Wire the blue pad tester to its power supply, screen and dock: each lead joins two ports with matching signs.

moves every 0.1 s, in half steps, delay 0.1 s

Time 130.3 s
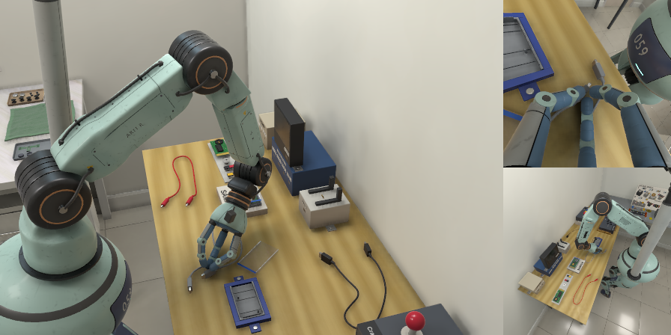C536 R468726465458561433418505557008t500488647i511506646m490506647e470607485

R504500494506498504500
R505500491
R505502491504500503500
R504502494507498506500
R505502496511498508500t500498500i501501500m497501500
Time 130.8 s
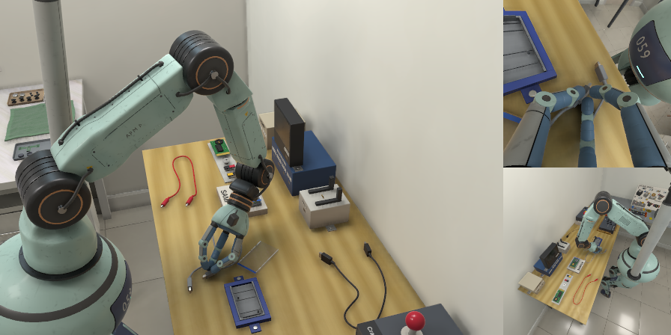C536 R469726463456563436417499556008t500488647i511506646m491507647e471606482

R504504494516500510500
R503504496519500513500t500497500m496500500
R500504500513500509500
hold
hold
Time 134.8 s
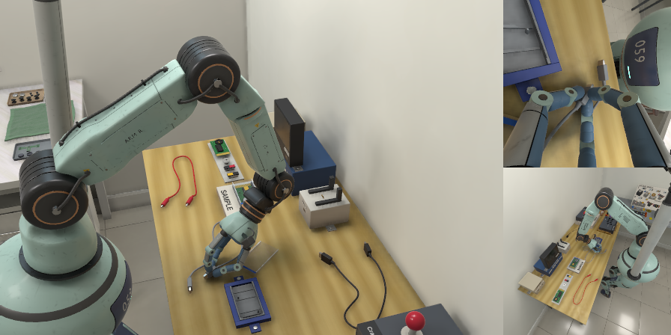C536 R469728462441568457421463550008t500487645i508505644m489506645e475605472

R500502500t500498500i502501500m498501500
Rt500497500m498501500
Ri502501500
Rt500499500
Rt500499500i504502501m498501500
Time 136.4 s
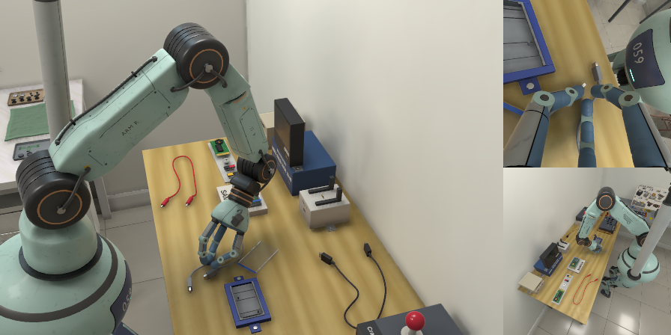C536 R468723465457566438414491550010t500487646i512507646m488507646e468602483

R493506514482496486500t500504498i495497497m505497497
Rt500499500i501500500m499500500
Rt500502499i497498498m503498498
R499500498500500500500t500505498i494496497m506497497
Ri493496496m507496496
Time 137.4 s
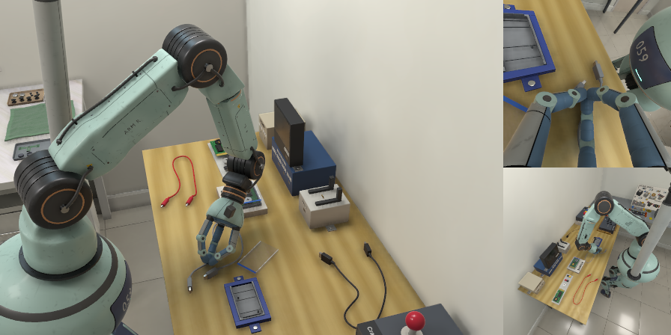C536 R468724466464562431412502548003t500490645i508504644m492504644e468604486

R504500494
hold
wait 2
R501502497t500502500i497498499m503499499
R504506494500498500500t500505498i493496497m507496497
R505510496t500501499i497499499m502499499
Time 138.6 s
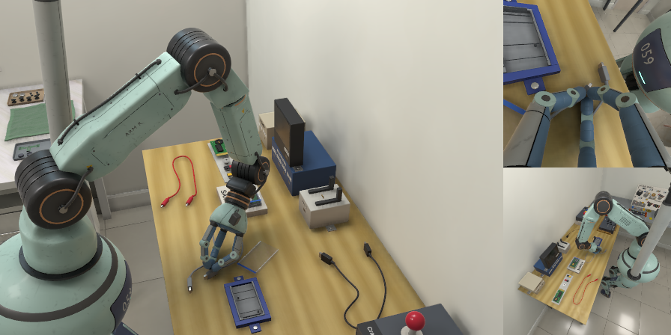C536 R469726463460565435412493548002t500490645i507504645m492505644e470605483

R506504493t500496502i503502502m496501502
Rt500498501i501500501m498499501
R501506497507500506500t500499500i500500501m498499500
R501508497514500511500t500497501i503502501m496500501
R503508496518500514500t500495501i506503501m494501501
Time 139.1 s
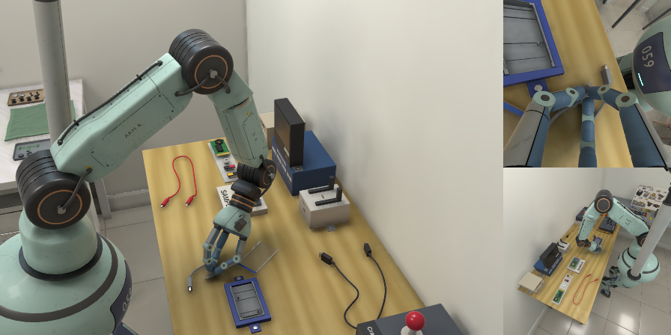C536 R470727462456566439413486547006t500488645i509505646m491507645e472604480

R501510497518500514500t500493501i507504500m493502501
R499510498515500513500i505503500m492502501
R497506499511500510500t500497500m493501501
R501504497511500510500t500499500m496501501
R503504496512500512500
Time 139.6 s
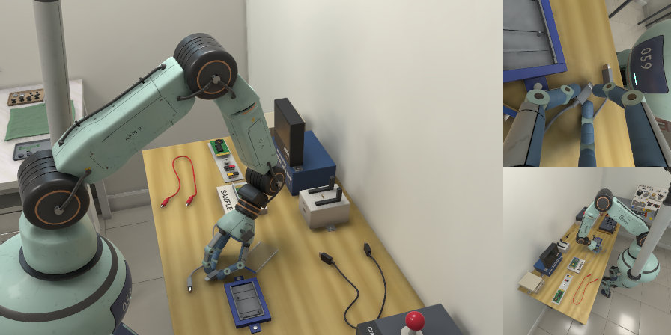C536 R470728462449568448415470544021t500480647i516509646m485509646e474605475

R503504496509500509500i499499500m498500501
R503504496t500503499i495497498m504497498
Rt500506498i491495496m509494496
Rt500506497i490495495m510494495
Rm508494496
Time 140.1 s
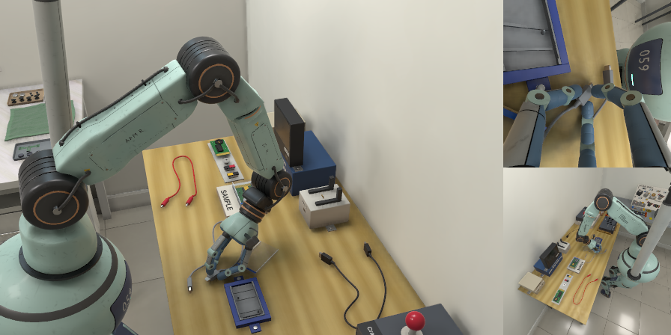C536 R471729461445568451417463542014t500484645i510506644m486510645e475606474

Rt500506498
Rt500506498i498499499m505492497
R500500500
hold
Rt500505498i501500501m503492497
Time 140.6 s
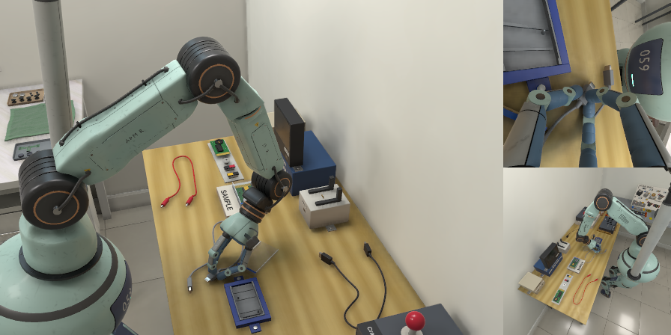C536 R471729461445568451417463542009t500484645i505503641m488510645e475606474

R498498501t500502499i505502503m499493499
R498494501i506503503m498494499
R497490504
R495478504t500503499i502501501m502496499
R494470505
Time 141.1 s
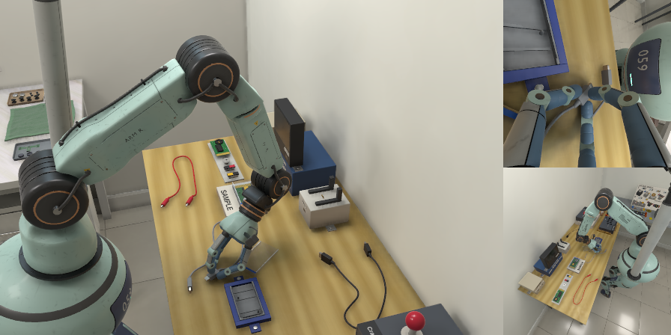C536 R471727461445568451417463542015t500483646i510506644m484508646e474604474

R497478504
hold
hold
hold
R500478504
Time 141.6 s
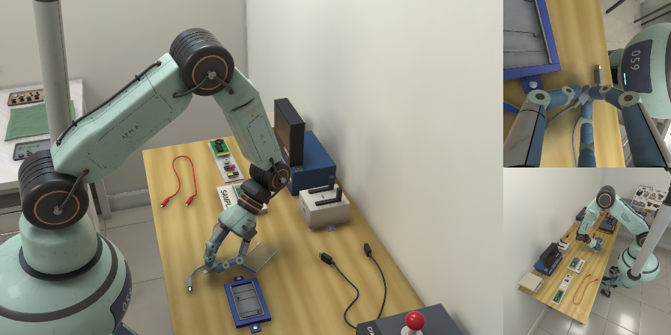C536 R470723462445568451417463542015t500483646i510506644m484508646e472602474

R502450508
R501422513
R503406516503504496500
R508420523506520484500m504497498
R511446528509536472500t500504498i498499499m505497497
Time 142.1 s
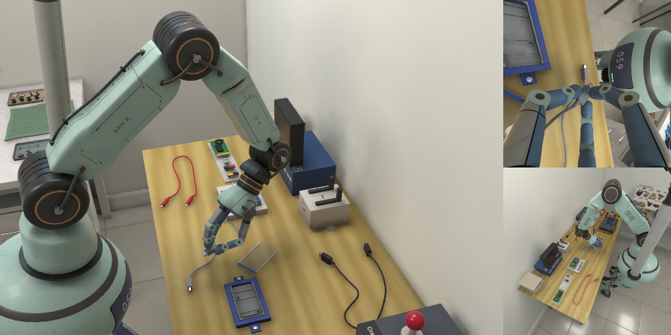C536 R471706465446571454417466544015t500483646i510506644m484508646e461587469

R513472532511546466500t500505498i497499499m506496497
R513486533511550466500t500506498i496498498m506495497
R512492536512554468500t500503499i501500500m502496499
R512492536512554470500i502501501m500496499
R512492536511556473500m501495499
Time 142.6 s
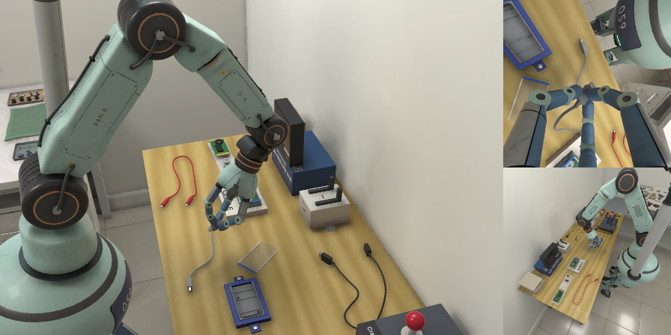C536 R474700475457589484437483575012t500484646i508504643m486510646e450576461

R512492536510556473500
R513492538511558475500
R513490538511558477500m503496498
R513492538512558479500t500504498i499499499m504495497
R513492542513560481500t500503499i500500499m503496498
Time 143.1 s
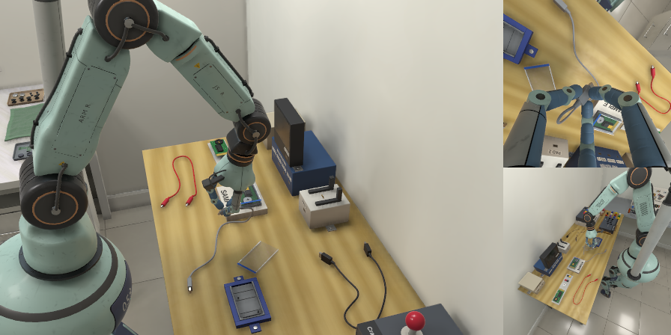C536 R479698486479597511480485597014t500484646i509505644m485509646e441569456

R513492542512558483500t500504498i499499499m504495498
R513492542513558485500t500505498i498499499m505495498
R514492544514560487500t500504498i499500500m504496498
R515494546515560489500t500505498i499500500m505495498
R518500547515560489500t500504498i501500500m503495498
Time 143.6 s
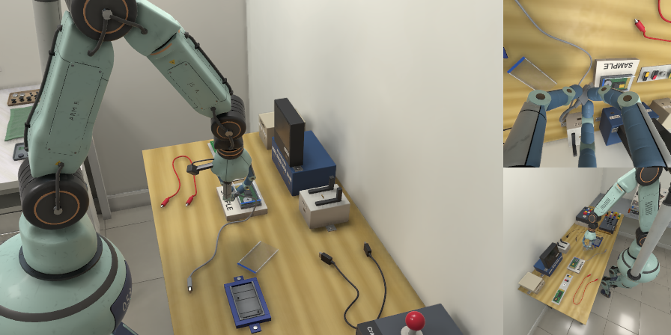C536 R483696499504596527532473591012t500484646i508505643m486509646e434566456

R521508545514560491500t500505498i499500500m504494497
R523512544515560493500i498499499m505493496
R522514543515558493500t500506497i497498499m506493496
R517510532511544495500t500507497i497498498m507492496
R512504521507528497500m506492496
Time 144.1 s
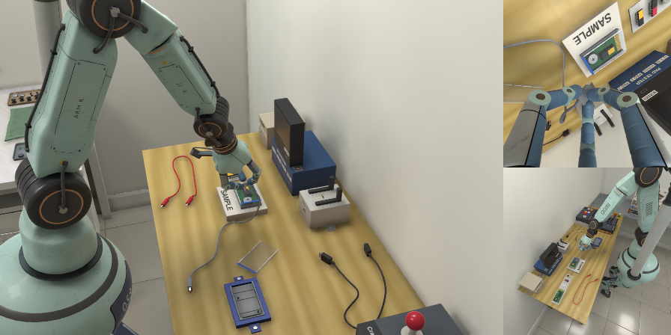C536 R489699510528591530571459557010t500484646i506504642m487509646e436568462

R509502514505520497500i499500500m505493497
R507504515508516498500t500504499i504502503m501494499
R508504516508516498500i505503503m500495499e505506511
R507504515507518497500m501495499
R514502526512528497500i501501500m503495498
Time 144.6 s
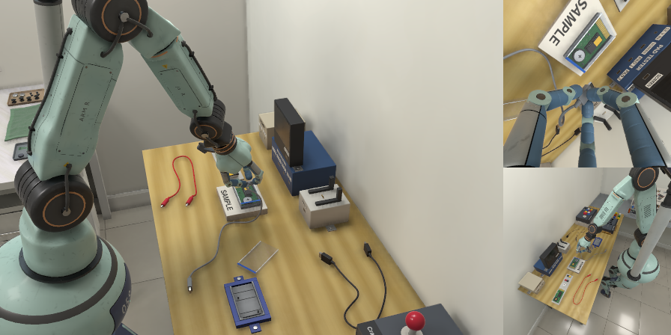C536 R491700514535589530579455541013t500484646i508505644m485509646e438569465

R519520535519544498500i501500500m503496498
R521516541525554493500t500503498
R523516544527556492500t500504498i500499500m504495498
R526518545528556489500t500505498i498499500m505495498
R526518547527556487500t500504498i499500500m504495498
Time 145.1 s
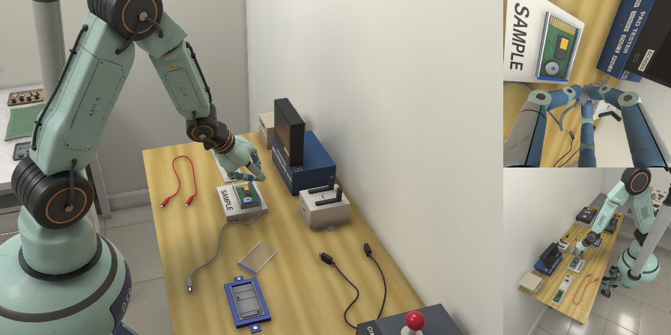C536 R498704525553580528585447493013t500484646i509505644m485509646e443576477

R524518546529554486500t500505498i499500499m505495497
R524520546530554484500i498499499m506494497
R526532545527550483500t500506497i497498498m507493496
R528548542524542485500t500507497i497498498m507492496
R524558528516530488500t500508496i497498498m508492495
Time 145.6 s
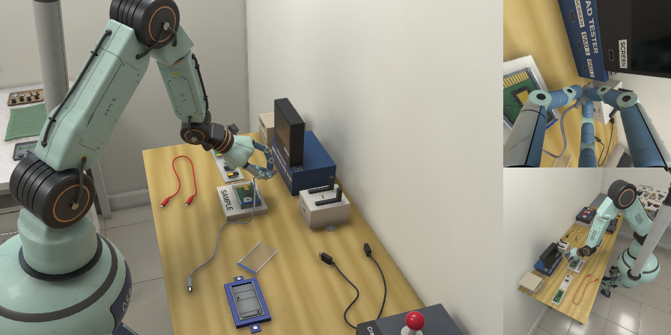C536 R506711537574566516561446442010t500484646i506504643m486509646e447591497

R518558514508514494500
R509542505t500506497i500500501m506492496
Rt500505498i502501501m504492497
Rt500503499i505503503m500495499
hold
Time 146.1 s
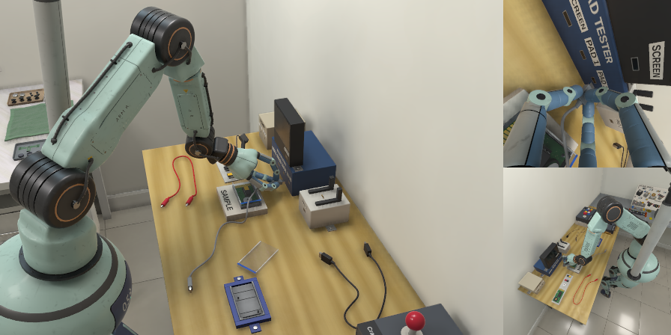C536 R509721540577562512553447433010t500484646i505503642m487510646e450600503

hold
hold
R502502499501500497500
R509506500503500492500
R512510503506502489500
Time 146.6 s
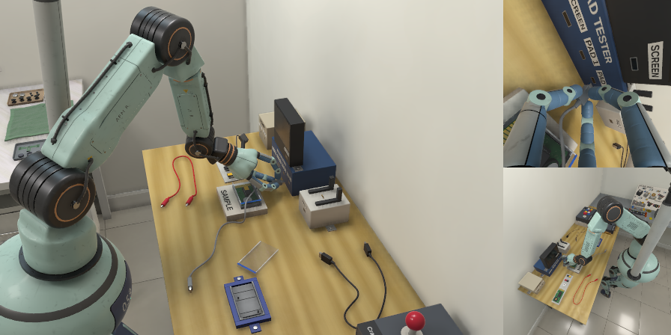C536 R509721539578561512552447433013t500484646i509505644m485509647e451601504

R513508505
R509502505503500496500
R504500500
R504502498
R504502500
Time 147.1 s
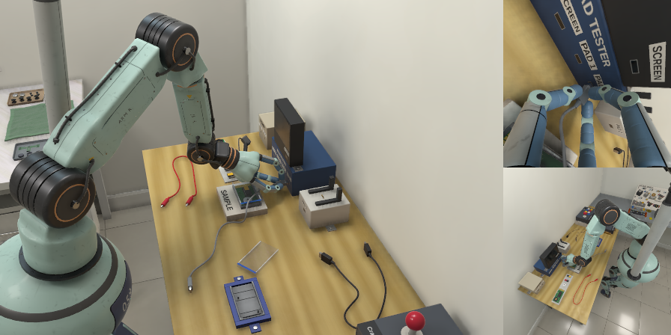C536 R512722540581557514549446431013t500484646i509505644m485509647e452604505

hold
R503500501
R505500502t500503499m504496498
R508502503
R508502503i499500499m506496497
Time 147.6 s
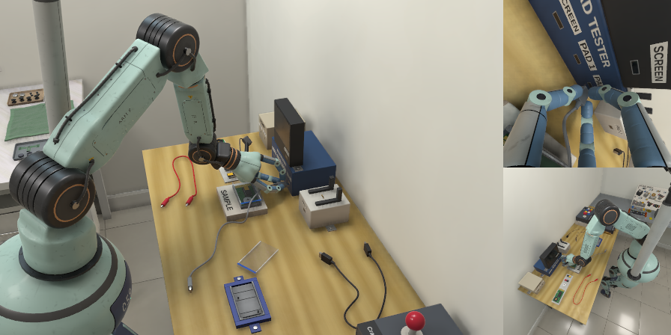C536 R513722540581557514549446431013t500484646i509505644m484509647e453604505

Rm505496498
Rm506497498
Ri501500501
Ri501500501
hold
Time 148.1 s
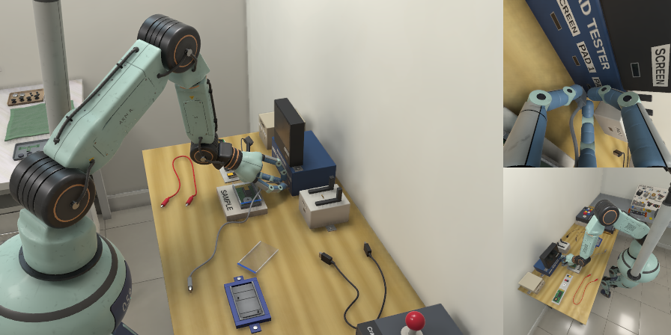C536 R514722541581557514549446431013t500484646i509505644m486510647e453605505

hold
R496500500
R492500497
R489500496
R488500497
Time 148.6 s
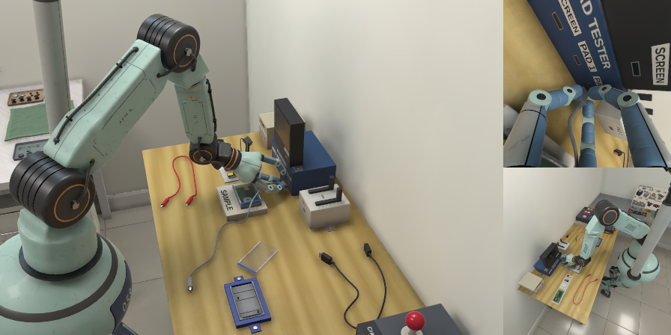C536 R513722540581557514549446431013t500484646i509505644m487510646e452604505

R488500497
R490500498
R495500498
R497500499
hold
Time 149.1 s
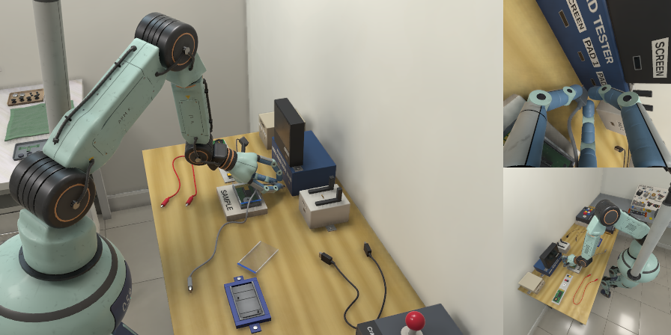C536 R510722540581557514549446431013t500484646i509505644m487510646e451604505

hold
R500502500507500490500
R499502498515502480500
R499504498519502475500t500504499i499499500
R499504498519502475500
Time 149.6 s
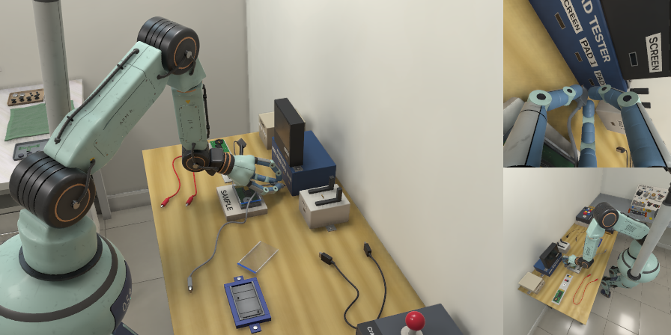C536 R510722540587546518542448426013t500484646i509505644m487510646e452609509

R499504498519502475500t500505498i498499499m506494497
R500504500519500474500t500506497i496498498m507493496
R500508500520500473500t500507497i496498498m507491496
R502514499520502473500t500508497i496498498m507491496
R503520501513502476500i496498498m508490495
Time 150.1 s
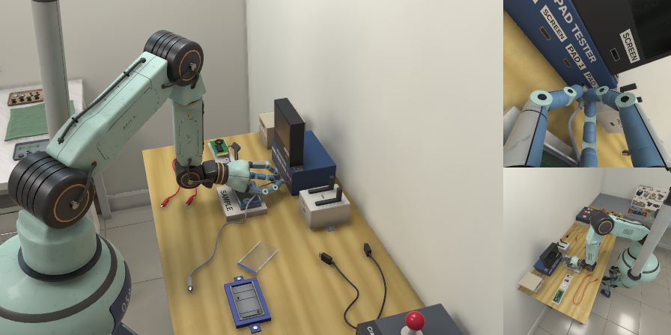C536 R510719539593527523533455417007t500485646i504502642m491512646e454616512

Rt500509496
Rm507489495
R504522503505502478500i498499499
R504524503507502477500
R505530502518500478500
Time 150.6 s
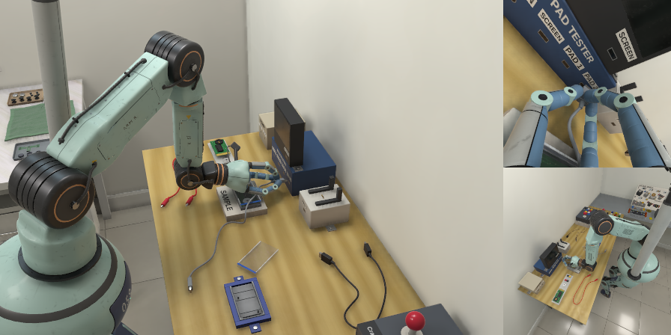C536 R510720539593528524534456417006t500485646i503502642m492512645e454616512

R507536501532500479500
R509544500539500480500
R510554502538498482500
R511558504526498481500t500498502i507506505m489499504
R509558505516500482500m484498506
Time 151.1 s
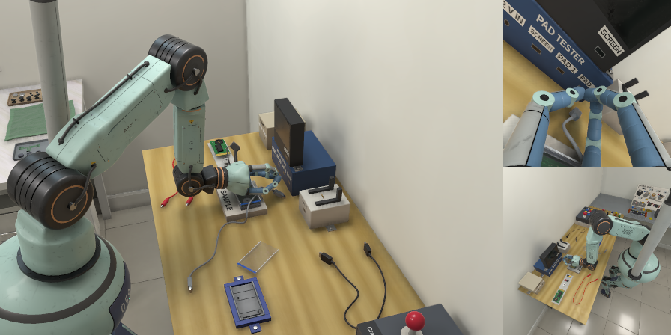C536 R510718539593522530536475410005t500488645i505500642m505514641e457618511

R509560505m480496506
Rm478494507
R509554505t500497500i504505501m474495506
R506528504i503504500m470495505
R501500502510502484500t500497500m469494504
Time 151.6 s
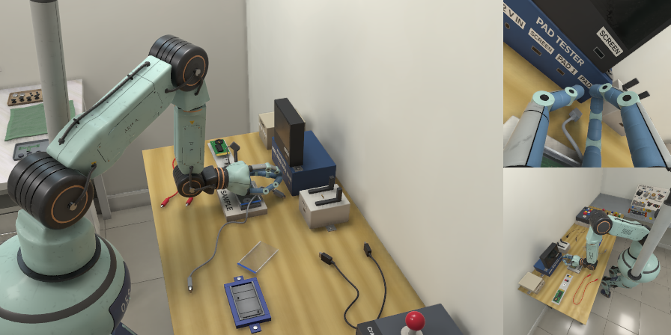C536 R510718539592523531536475410014t500485647i513507647m498515645e456617510

R497486499503500492500m471494504
R494480496495498503500m476493502
R492482497487498515500m487494500
R490488498483498521500m506498499
R491492500481496525500m515501499
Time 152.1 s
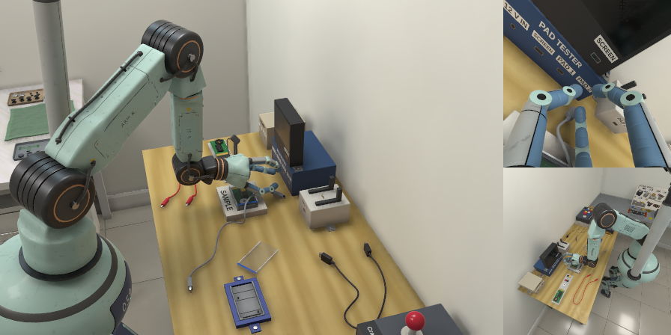C536 R508714539588537529541470414027t500483647i514508646m468505648e453605505

R491494500478494528500m516501499
R492492497478496528500m511502499
R492492497478496528500
R491494500479496530500
R491494500479496530500
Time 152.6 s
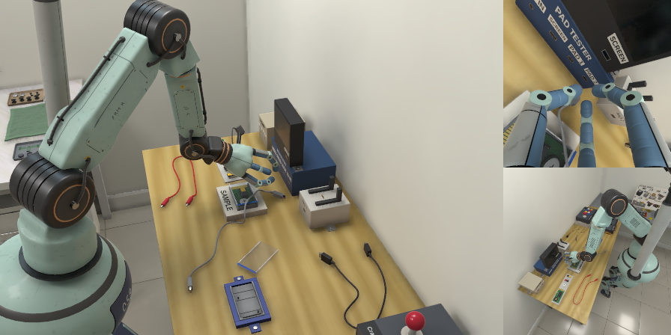C536 R505713538574563522553465423017t500483647i514508646m485508647e448592496

R494496501487496519500
hold
hold
hold
R504506489499510507500t500496500i504502500m497502500
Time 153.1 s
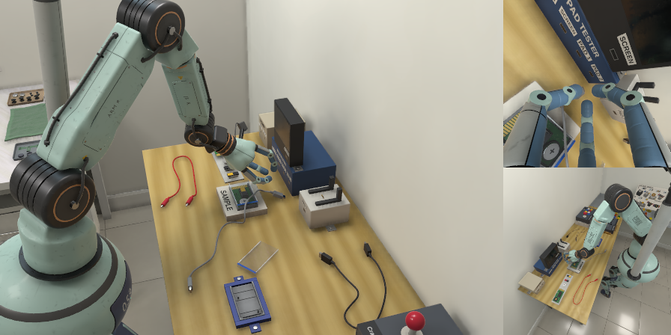C536 R505713538568571519557465426017t500483647i514508647m485508647e447589494

R509514481498522514500
R511516477498526519500m497502500
R511516475498524519500
R511516475498524519500t500499500
R510514478498524519500
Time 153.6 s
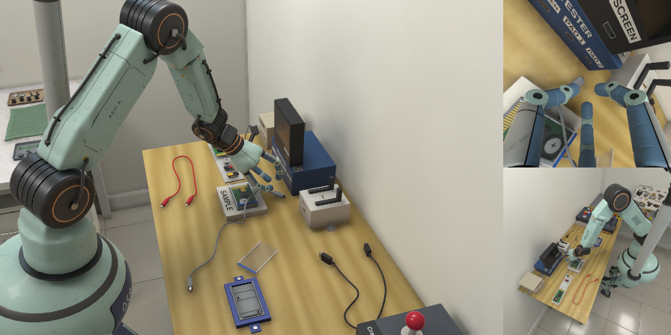C536 R507717531559581503545471415025t500479647i518510647m482510647e449590493

R505510487499516512500
hold
hold
R500500500
R503502501501500502500t500499500i502501500m499501500
R510508511501504506500
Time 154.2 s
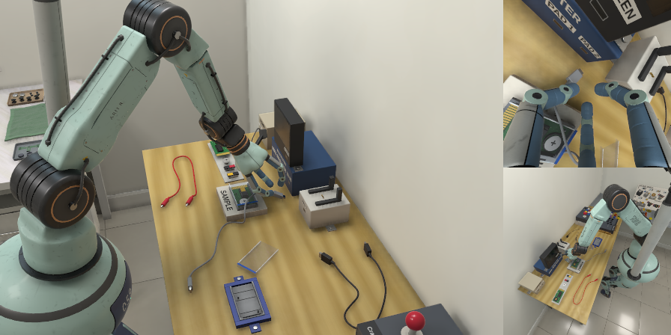C536 R508718529555584499540473413026t500479647i518510647m482510647e451590493

R516512519501508511500t500499500
R521516526500510513500
R520516524501508513500
R511520515502504508500
R503522505
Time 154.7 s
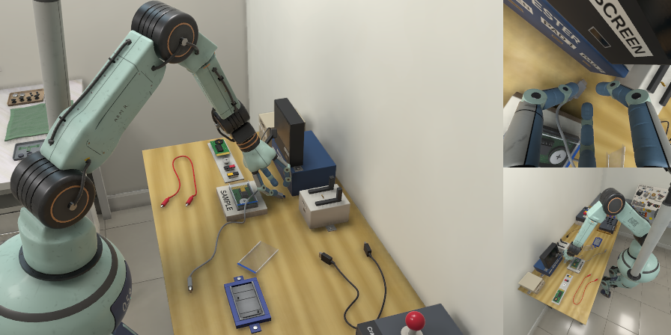C536 R512722534546589496536477410029t500478647i520511647m481511647e454596495

R500520500
R500518500
R500512500
R500506500
hold
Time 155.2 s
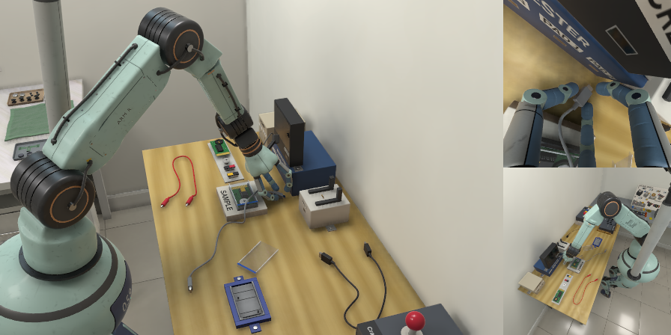C536 R512727534545589496537477410029t500478647i520511647m481511647e456599497

hold
Rt500505500i496498500m505497500
hold
Rt500505500i496498500m505497500
Rt500505500i496497500m505497500
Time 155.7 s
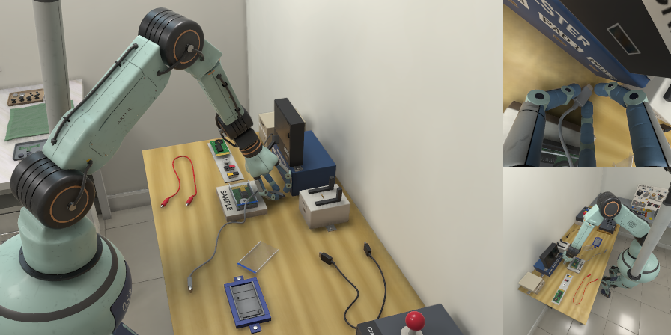C536 R512727534546589496537477410021t500482647i516509647m484509647e456599497

Rt500500499i496497500m501499499
Rt500502499i499499499m503497498
Rt500505497i495498497m508494495
Rt500510496i492496495m512492494
R500502500t500511495i490495494m513491492
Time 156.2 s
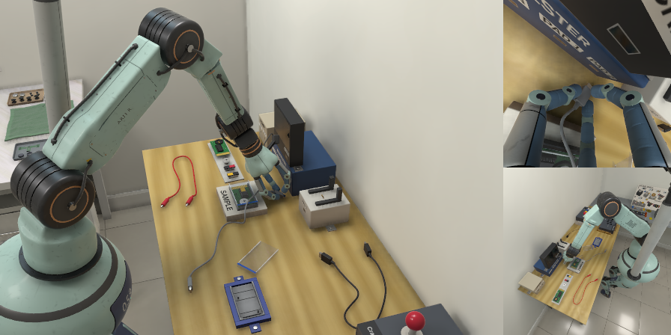C536 R512727534546589496537477410013t500484646i510506644m487509647e456599497

Ri493496496m512490493
Rt500509496m510488493
R500502500i499499500m509487494
hold
hold
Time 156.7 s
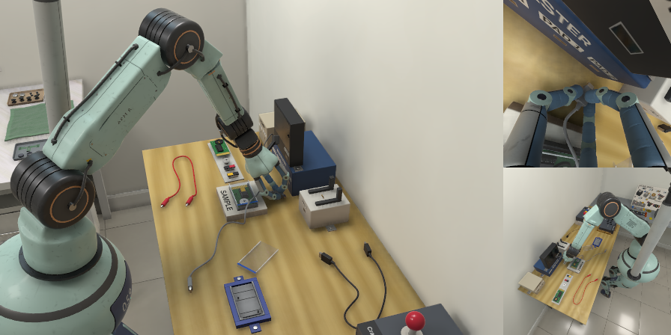C536 R512727534546589496537477410008t500485646i504503641m489510647e456599497

hold
R500496500m509486493
R500488500
R500476500
R500468500
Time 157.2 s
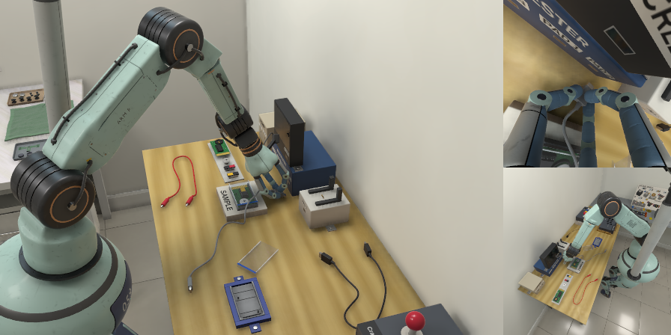C536 R512725534546589496537477410008t500484646i504502641m488510647e455597496

R500478500
hold
Rm508486493
R500500500
hold
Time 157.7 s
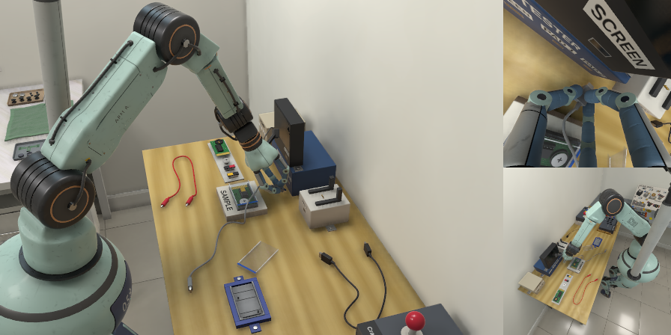C536 R512722534545589496537477410008t500484646i504502641m488509647e454595495

R496498502504496489500
R493498503508492479500
R492500506509490476500
R494502505509490476500
R494502507511488475500
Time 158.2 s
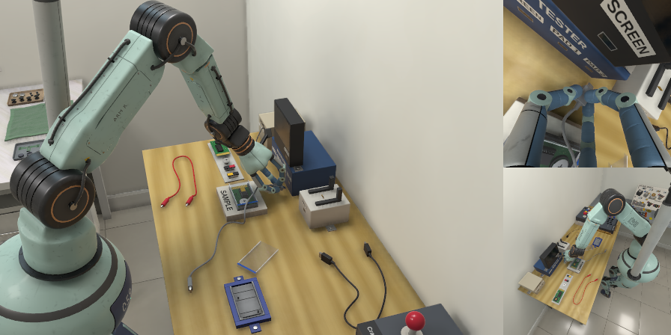C536 R511722536560580505539477411008t500484646i504502641m488509647e452595496

R497502508511488475500
R500504509511488475500
R500506509511488475500
R502506508511488475500m507486494
R502506508511490477500
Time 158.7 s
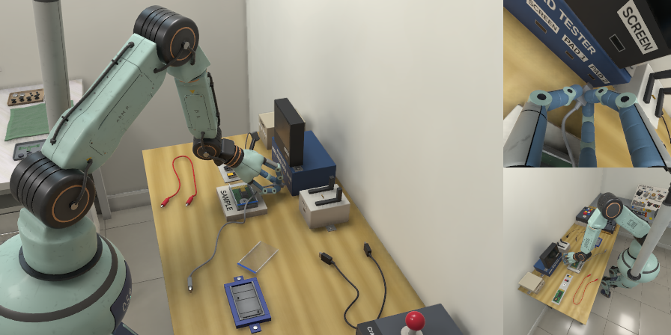C536 R511722538575564520544476413008t500484646i504502641m488509647e453600500

R501504506507494486500
hold
hold
hold
R503500501495498498500m510487493
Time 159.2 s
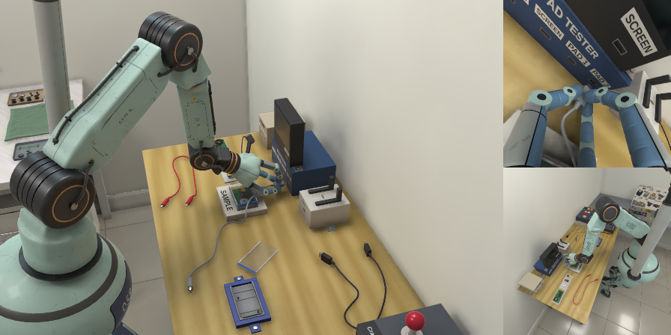C536 R511722539578558524545476414008t500484646i504502641m486508647e454602501

R504500500489496496500
R505498502487496495500
R505498502487496495500
R503500501492498497500
R500500500
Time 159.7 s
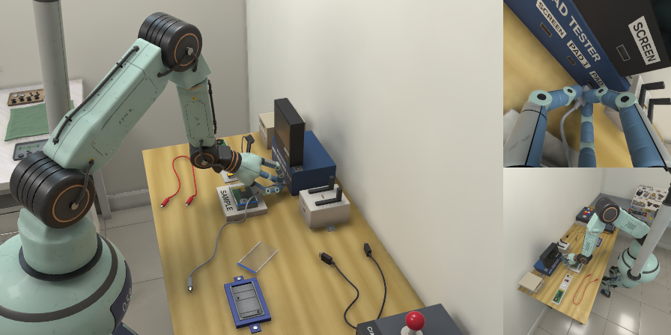C536 R512722540579558521546466418008t500484646i504502641m486508647e454603502

hold
hold
R501498502497500499500
R502498504495500498500
R504498503
R503500501
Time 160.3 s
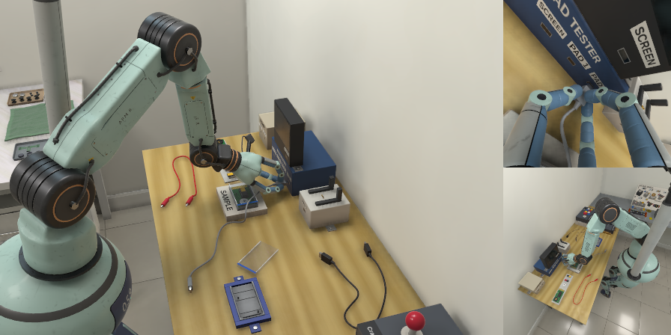C536 R513722540580557519546464419008t500484646i504502641m486508647e454603503

R504502500
hold
hold
R502500499
hold
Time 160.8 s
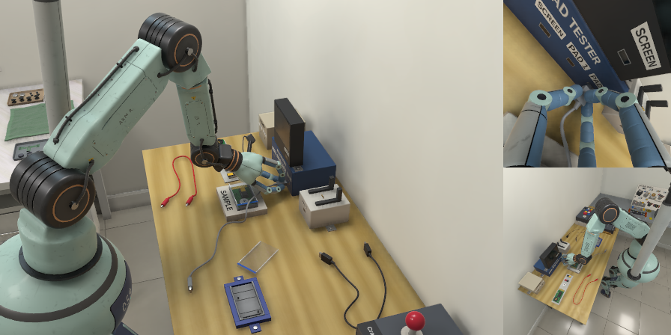C536 R513722540580557519546464419008t500484646i504502641m486508647e454603503

hold
R504502503t501511495i498499499m512486491
R506502504m513486490
R508504503i498499498
R509504500
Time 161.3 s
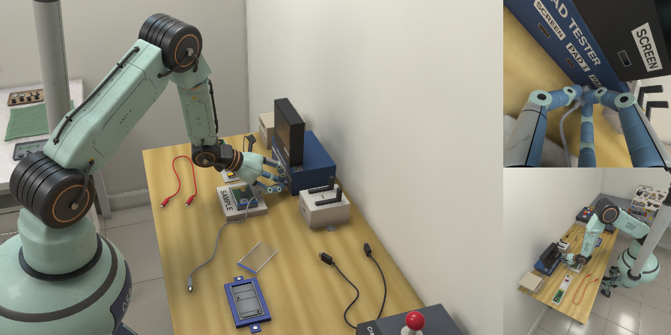C536 R514722540580557519546464419007t500484646i502501640m486508647e454604503

R511502499
R512500501
R512498503
R513498505
R515500504
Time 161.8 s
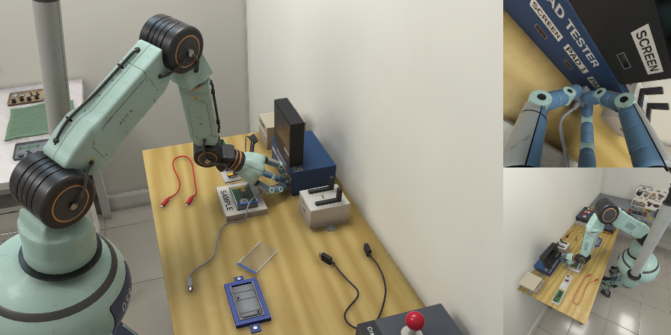C536 R515722541579558519546464419006t500484646i502501639m486508647e455604502

R514502502
hold
hold
R505500502
R500500500
R500502500
